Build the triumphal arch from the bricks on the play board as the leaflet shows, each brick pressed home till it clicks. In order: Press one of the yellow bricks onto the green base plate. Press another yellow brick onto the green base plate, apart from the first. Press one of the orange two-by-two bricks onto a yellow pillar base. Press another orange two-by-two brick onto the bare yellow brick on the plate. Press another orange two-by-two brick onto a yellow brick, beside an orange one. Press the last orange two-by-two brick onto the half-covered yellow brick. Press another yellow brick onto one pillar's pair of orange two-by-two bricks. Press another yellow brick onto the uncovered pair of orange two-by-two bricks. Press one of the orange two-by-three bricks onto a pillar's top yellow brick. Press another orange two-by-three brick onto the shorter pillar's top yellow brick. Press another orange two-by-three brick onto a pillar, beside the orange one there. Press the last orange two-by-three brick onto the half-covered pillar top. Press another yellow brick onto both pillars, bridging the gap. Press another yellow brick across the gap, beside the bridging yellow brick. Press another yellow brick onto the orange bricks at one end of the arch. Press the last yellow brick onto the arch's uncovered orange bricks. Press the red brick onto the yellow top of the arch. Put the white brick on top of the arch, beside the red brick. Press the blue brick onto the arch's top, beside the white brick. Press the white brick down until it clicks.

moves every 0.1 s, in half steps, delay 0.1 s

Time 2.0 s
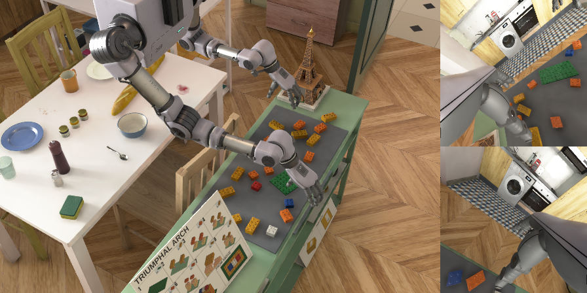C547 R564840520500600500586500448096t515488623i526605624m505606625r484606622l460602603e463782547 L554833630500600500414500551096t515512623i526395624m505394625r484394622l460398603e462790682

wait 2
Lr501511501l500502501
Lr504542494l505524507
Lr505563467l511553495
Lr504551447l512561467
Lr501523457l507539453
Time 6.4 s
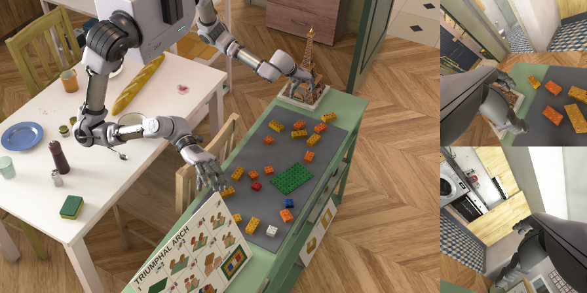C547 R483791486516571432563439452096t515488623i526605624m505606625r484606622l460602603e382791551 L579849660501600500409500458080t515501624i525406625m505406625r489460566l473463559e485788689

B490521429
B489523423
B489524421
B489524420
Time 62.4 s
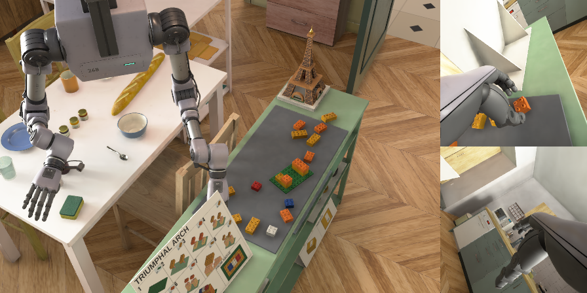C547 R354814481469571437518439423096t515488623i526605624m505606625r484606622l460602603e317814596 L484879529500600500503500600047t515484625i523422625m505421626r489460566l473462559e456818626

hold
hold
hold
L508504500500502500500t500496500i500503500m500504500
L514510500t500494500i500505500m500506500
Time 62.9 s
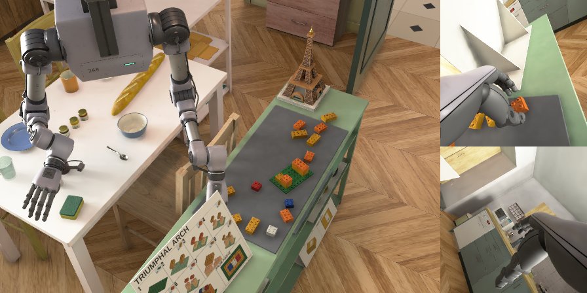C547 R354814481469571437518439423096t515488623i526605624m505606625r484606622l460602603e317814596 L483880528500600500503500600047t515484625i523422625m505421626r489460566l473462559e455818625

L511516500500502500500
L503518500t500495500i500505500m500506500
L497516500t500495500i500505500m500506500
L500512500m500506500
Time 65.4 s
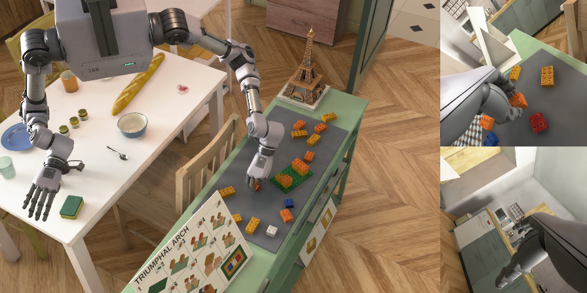C547 R354814481469571437518439423096t515488623i526605624m505606625r484606622l460602603e317814596 L526871555501600500552499585025t514473624i522433625m505433625r488458556l472460551e515787643

L582498553501530501500
L575500549500528500500
L565502542500524500500
L549504533500518500500
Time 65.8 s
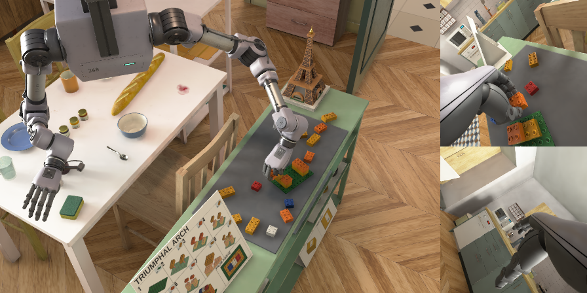C547 R354814481469571437518439423096t515488623i526605624m505606625r484606622l460602603e317814596 L543870567500600500569500572025t514473624i522433625m505433625r488458556l472460551e523779638

L529504519500512500500
L513506510
L504508504
hold
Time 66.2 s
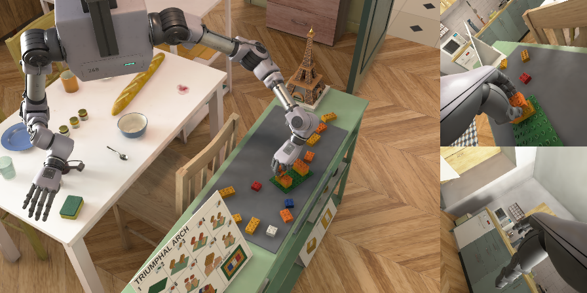C547 R354814481469571437518439423096t515488623i526605624m505606625r484606622l460602603e317814596 L551871571500600499576501565025t514473624i522433625m505433625r488458556l472460551e523780634

hold
hold
hold
L500504500500502497500
L500510503
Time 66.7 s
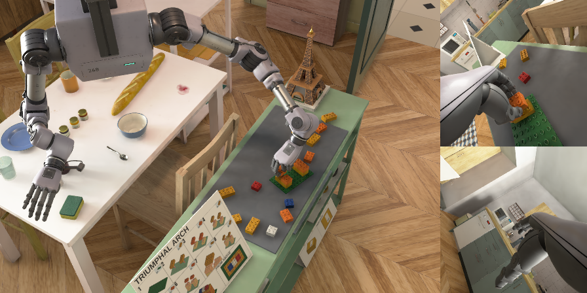C547 R354814481469571437518439423096t515488623i526605624m505606625r484606622l460602603e317814596 L551872572500600500576500565025t514473624i522433625m505433625r488458556l472460551e523781633

L500518503499502499500
L499522501
L499520499
L500516497t507458480i498522493r500499500l500499500
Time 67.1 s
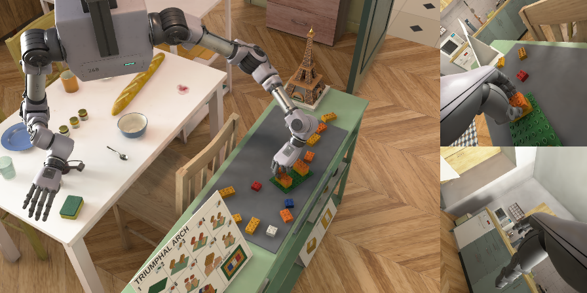C547 R354814481469571437518439423096t515488623i526605624m505606625r484606622l460602603e317814596 L551875572501600499577500564025t514473624i522433625m505433625r488458556l472460551e522783632

L501512499
L501508499
L500504497
hold
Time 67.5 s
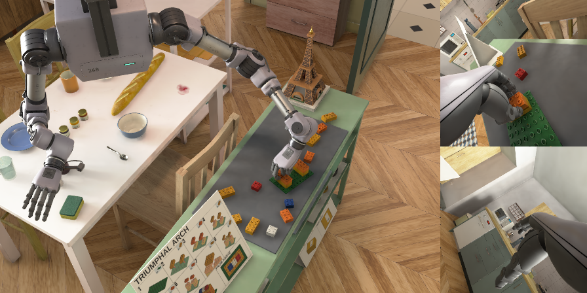C547 R354814481469571437518439423096t515488623i526605624m505606625r484606622l460602603e317814596 L551877572501600499577500564025t515473624i522433625m505433625r488457556l472460551e520786630

hold
L501502501
L503502503
L504502504
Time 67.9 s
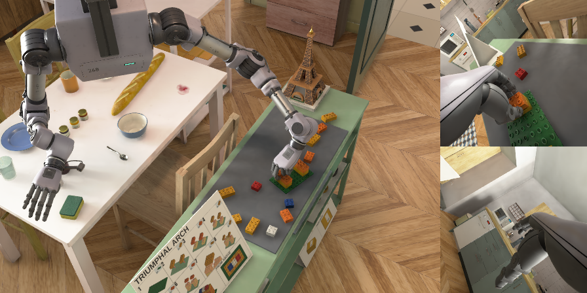C547 R354814481469571437518439423096t515488623i526605624m505606625r484606622l460602603e317814596 L551877572501600499577500564025t515473624i522433625m505433625r488457556l472460551e520786630

L502502504
L497502503
L497506503
L499510501
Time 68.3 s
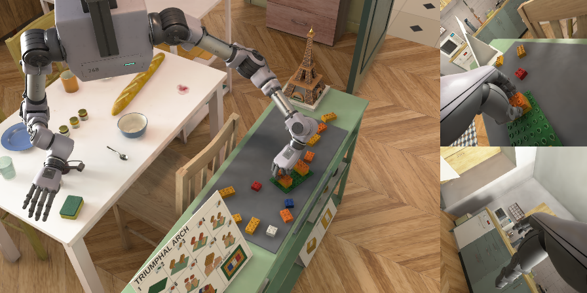C547 R354814481469571437518439423096t515488623i526605624m505606625r484606622l460602603e317814596 L551878572502600499577500564025t515473624i522433625m505433625r488457556l472460551e520786630

L497514503
L496520504
L497522506
L496524507t505458479i498521492m500522490
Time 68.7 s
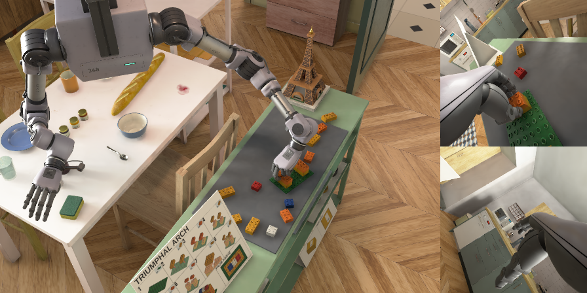C547 R355814481469571437518439423096t515488623i526605624m505606625r484606622l460602603e317814596 L551879572501600498577500564025t515473624i522433625m505433625r488457556l472460551e520787629

L494524506
L494524506
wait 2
L499512504t502477493i499511497m500512496
L500502500500500500500t500499500i500500501m500501500
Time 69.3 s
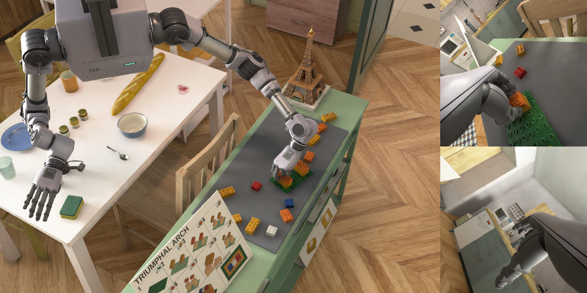C547 R355814481469571437518439423096t515488623i526605624m505606625r484606622l460602603e317814596 L551879572501600498577500564025t515473624i522433625m505433625r488457556l472460551e519787629

L500500500t500501500i500499500m500500501
L500498500m500499500
L500494500t500500499i500500499
L500490500i500499500m500499499
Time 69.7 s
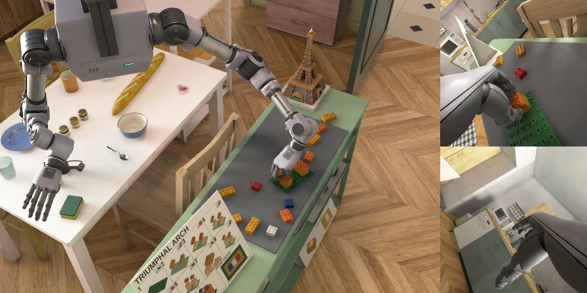C547 R354814481469571437518439423096t515488623i526605624m505606625r484606622l460602603e317814596 L551878572501600498577500564030t515476624i522431625m505431625r488457556l472460551e520787629

L500486500t500504499i500495500m500496499
L499484499t500509500i501491500m500491500r500502504l500501504
L493482493500494500500t500510501i501490501m500490501r500503506
L485482483500488500500t500506501i501494501m500494501r500503507l500501504
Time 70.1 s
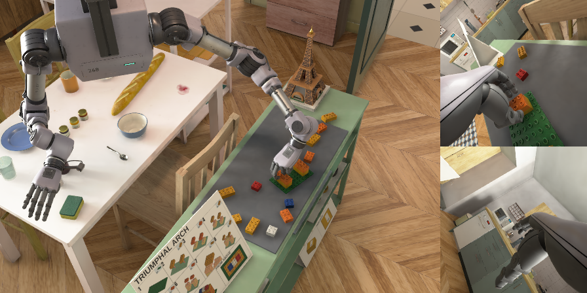C547 R354814481469571437518439423096t515488623i526605624m505606625r484606622l460602603e317814596 L551875571501600498577500564042t515481623i523425625m505425625r488458558l472460553e521785631

L473484474500482500500i500498500r500501506l500501504
L461484463500474500500i500501500l500501504
L455488457500468503500t500499500l500501503
L451492453500466503500r500500501l500501502
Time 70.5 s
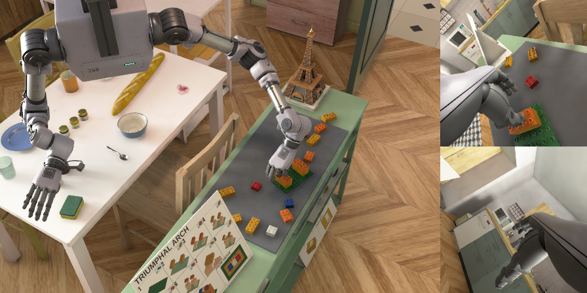C547 R354814481469571437518439423096t515488623i526605624m505606625r484606622l460602603e317814596 L544872565502600499566499575049t515485624i523421625m505421625r489460565l473461558e522781636

L448496450499466501500
L446496449500464500500
L448498450500464500500
L446500449499464501500
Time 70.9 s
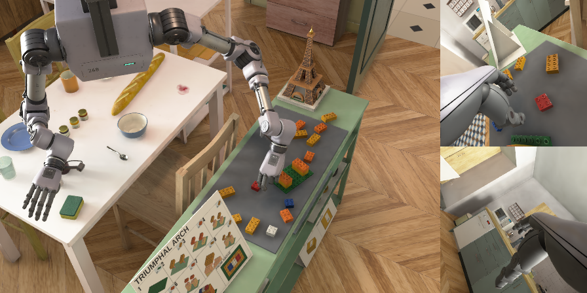C547 R354814481469571437518439423096t515488623i526605624m505606625r484606622l460602603e317814596 L534871555501600500544500590049t515485624i523421626m505421625r489460566l473462559e518784641

L448502450499464501500
L449502449500464500500
L449502449500464500500
L448504450500464500500
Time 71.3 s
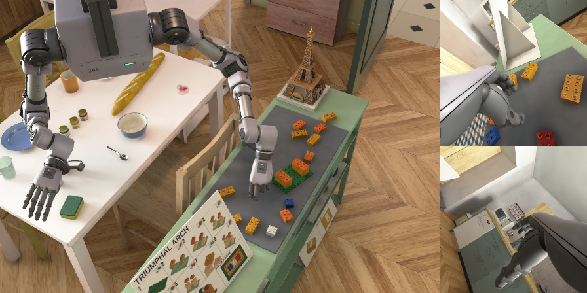C547 R354814481469571437518439423096t515488623i526605624m505606625r484606622l460602603e317814596 L523871544500600500519500598048t515485624i523421626m505421625r489460566l473462559e505797641

L449508452499464499500
L448510450500462500500
L448512447501464499500
L449514449501464499500
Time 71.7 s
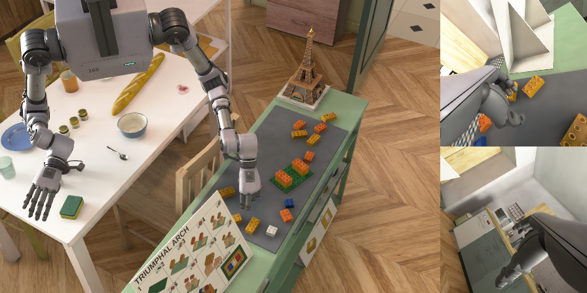C547 R354814481469571437518439423096t515488623i526605624m505606625r484606622l460602603e317814596 L512872533499600500493500600048t515485624i523421626m505421625r489460566l473462559e486810634

L454518456500468500500
L461522463500474500500
L474524472501480499500
L481526482501486499500
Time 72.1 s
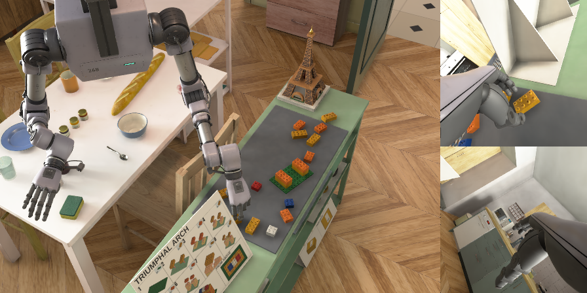C547 R354814481469571437518439423096t515488623i526605624m505606625r484606622l460602603e317814596 L502876524499600500471500596048t515485624i523421626m505421625r489460566l473462559e467818623

L491522492
L497514497
L501506499499500499500
hold
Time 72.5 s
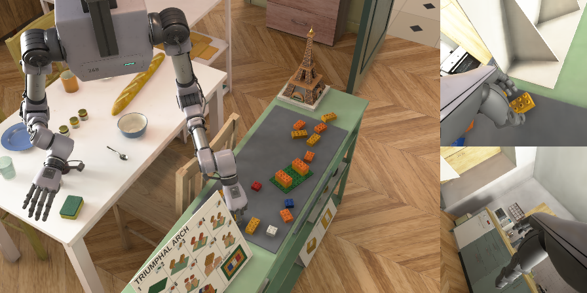C547 R354814481469571437518439423096t515488623i526605624m505606625r484606622l460602603e317814596 L501880522500600500467499594048t515485624i523421626m505421625r489460566l473462559e462819619

hold
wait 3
L504504501500502500500t500497500i500504500m500504500
L510508501t500495500i499506500m500505500
L510514501m500505500
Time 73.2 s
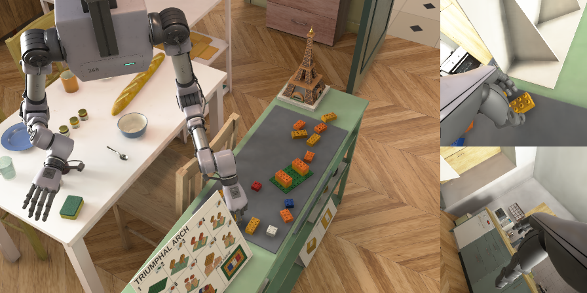C547 R354814481469571437518439423096t515488623i526605624m505606625r484606622l460602603e317814596 L501881522500600500467500594047t515484624i523422626m505422625r489460566l473462559e462819619

L503516500t500496500i499506500m500505500
L500516500t500496500i499506500m500505500
L500510500i499506500m500505500
L500506500t500496500i499506500m500505500
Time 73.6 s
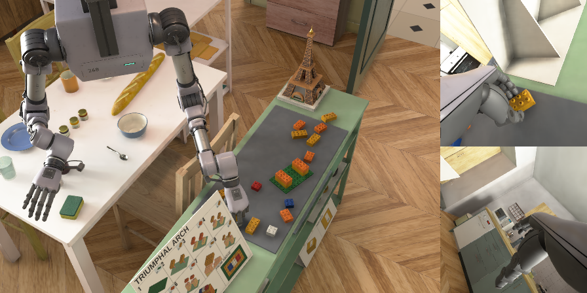C547 R354814481469571437518439423096t515488623i526605624m505606625r484606622l460602603e317814596 L502884522500600500468500595035t515479624i523430626m505429625r489460566l473462559e463819618

L500504500t500496500i499506500m500505500
Lt500501500i500501500m500505500
Lt501493499i500506499m500504499
L499500501t503475493i499514495m500510495r500500498l500500498
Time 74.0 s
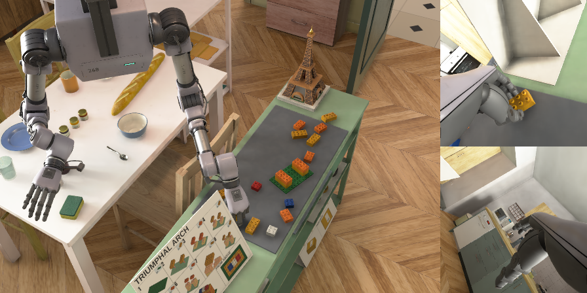C547 R354814481469571437518439423096t515488623i526605624m505606625r484606622l460602603e317814596 L502884522500600500468500595029t515478625i522434626m505434626r489460566l473462559e463819618

L500494503500502500500t505460484i498522492m500517491r500500497
L509476508500506500500t505456480i498524490m500519490l500500497
L520458517500512500500t505456480i498524490m500519491r500500497
L535452530500522500500m500520491r500500497l500500498
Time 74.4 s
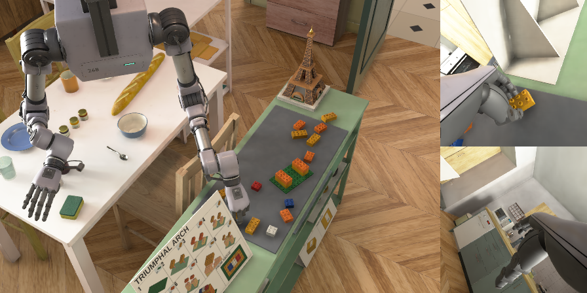C547 R354814481469571437518439423096t515488623i526605624m505606625r484606622l460602603e317814596 L503881524500600500470500595025t514475624i522436626m505435625r489460563l473462557e464819619

L545456540500530500500l500500498
L552464547501534501500t507457480r500500497l500500498
L556470551501538501500
L561478552500540500500r500499497l500499498
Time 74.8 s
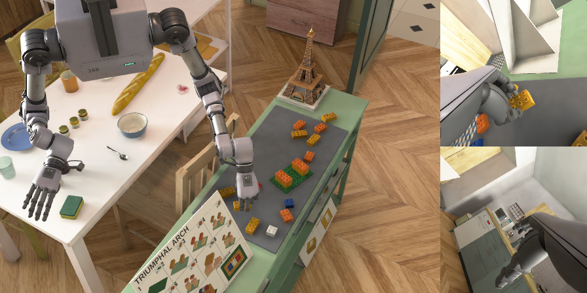C547 R354814481469571437518439423096t515488623i526605624m505606625r484606622l460602603e317814596 L513873532500600500492500600025t513475624i522435626m505435625r489460559l473462554e480814630

L562482554499540501500
L561488555501540501500
L558492552501538501500r500499499l500499498
L558496552499538501500
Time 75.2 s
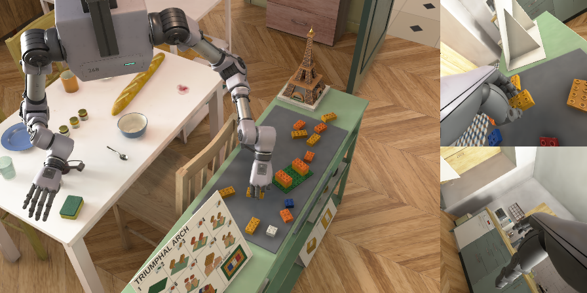C547 R354814481470571437518439423096t515488623i526605624m505606625r484606622l460602603e317814596 L525869544501600501522499598025t513475624i522435626m505435625r488459557l473461552e504799639

L561498552499538501500
L559500551501538501500t508457480r500499499l500499500
L558500550501540501500
L558502552500540500500
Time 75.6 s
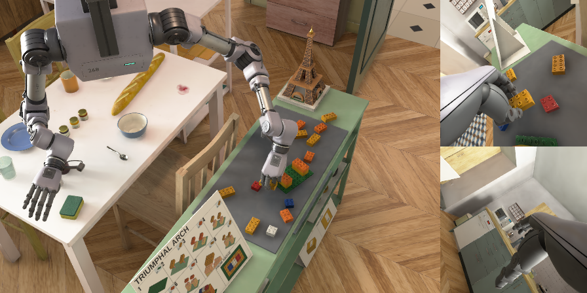C547 R354814481469571437518439423096t515488623i526605624m505606625r484606622l460602603e317814596 L538869555500600500548499588025t514475624i522435626m505435625r488458556l472460551e518784639

L558502552500540500500
L551504548501536501500
L543504539501530501500
L533506529500522500500
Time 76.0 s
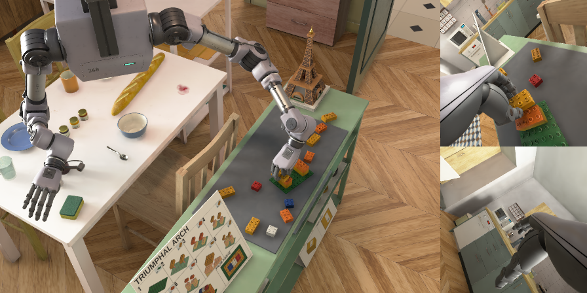C547 R354814481469571437518439423096t515488623i526605624m505606625r484606622l460602603e317814596 L550869565500600500570500572025t514475624i522435626m505435625r488457556l472460551e523781634

L522506521500516500500
L507508510
L501508501
hold
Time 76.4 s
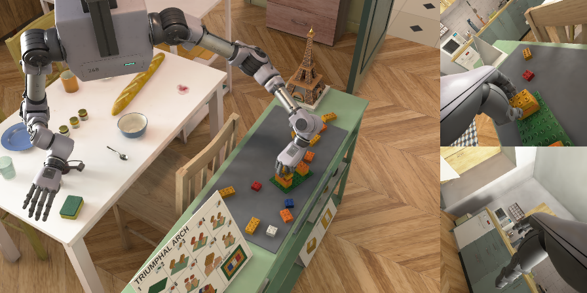C547 R354814481469571437518439423096t515488623i526605624m505606625r484606622l460602603e317814596 L554871569500600500576500565025t514475624i522435626m505435625r488457556l472460551e523783629

hold
hold
hold
L499504499503500500500
L498506496504500501500
